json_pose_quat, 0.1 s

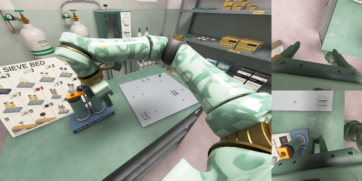R 448 -109 171, 1 -21 -98, -100 -9 1, 16. L 409 407 232, 0 0 -100, 0 -100 0, 110. Base. Head -34 40. Camera 162 -48 461, 63 -43 -65, -56 -83 0
{"right": {"position": [0.448, -0.109, 0.171], "rotation": [0.073, 0.735, -0.670, 0.074], "gripper": 0.016}, "left": {"position": [0.409, 0.407, 0.232], "rotation": [0.001, -1.000, 0.000, 0.001], "gripper": 0.110}, "base": [0.000, 0.000, 0.000], "head": [-0.598, 0.701]}

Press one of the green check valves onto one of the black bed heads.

{"right": {"position": [0.476, -0.071, 0.202], "rotation": [0.072, 0.743, -0.661, 0.079], "gripper": 0.000}, "left": {"rotation": [0.000, -1.000, 0.000, 0.000]}, "head": [-0.596, 0.701]}
